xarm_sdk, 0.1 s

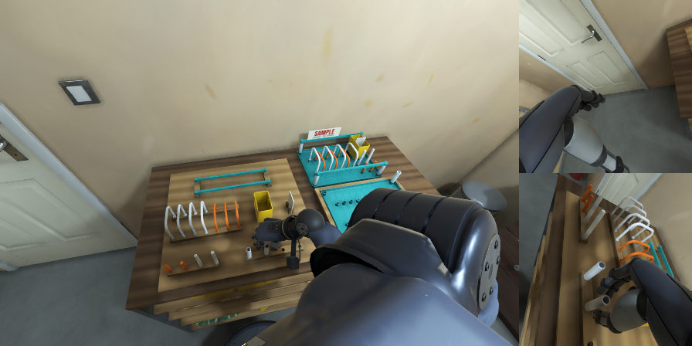R 301 -253 77, 0 0 -100, 86 50 0, 21, tips 15 28 125, 24 64 126, 6 64 125, -9 40 66, -22 39 60. L 392 317 430, 0 0 -100, -100 0 0, 96, tips 15 12 123, 21 -106 124, 4 -106 125, -13 -107 122, -28 -104 102. Base. Head -41 49. Camera 109 -52 758, 50 -44 -75, -66 -75 0
right.set_servo_cartesian([301.4, -252.6, 76.6, -180.0, 0.0, 120.2])
right.set_gripper_position(183)
right.move_thumb(14.7, 28.1, 124.9)
right.move_index(24.0, 63.5, 125.8)
right.move_middle(6.1, 64.2, 125.5)
right.move_ring(-9.5, 40.4, 65.7)
right.move_little(-21.6, 39.0, 59.7)
left.set_servo_cartesian([392.2, 317.2, 429.6, -180.0, 0.0, -90.0])
left.set_gripper_position(850)
left.move_thumb(15.0, 12.0, 123.1)
left.move_index(21.1, -105.7, 124.2)
left.move_middle(4.0, -106.2, 125.3)
left.move_ring(-12.6, -106.9, 121.5)
left.move_little(-28.2, -104.4, 102.2)
base.move(0.0, 0.0, 0.0)
head.move(-41.3, 48.7)

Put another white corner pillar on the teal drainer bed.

right.set_servo_cartesian([301.4, -252.5, 76.7, -180.0, 0.0, 120.2])
right.set_gripper_position(95)
right.move_thumb(14.7, 34.1, 124.8)
right.move_index(24.0, 57.1, 125.8)
right.move_middle(6.1, 59.3, 125.5)
right.move_ring(-9.5, 40.0, 65.3)
right.move_little(-21.5, 38.9, 59.7)
left.set_servo_cartesian([392.2, 317.4, 429.5, -180.0, 0.0, -90.0])
